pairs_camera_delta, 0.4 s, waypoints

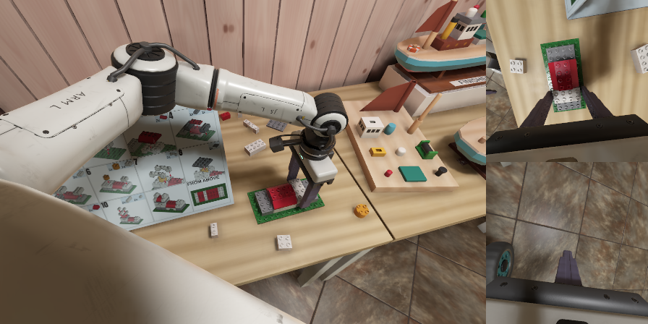R 385 797 611, 32 53 78, 85 20 -49, 0. L 147 75 609, 0 61 79, -28 -76 59, 73. Base. Head 25 52. Camera 1304, 0 -62 -79

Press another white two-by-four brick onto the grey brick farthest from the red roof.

R: position x=+0 y=-1 z=-1 rotation rx=+0.7 ry=-0.5 rz=-0.3 | L: position x=+0 y=-2 z=-3 rotation rx=-0.2 ry=-0.2 rz=-0.1 | base forward=+0 left=+0 turn_left=+0.0
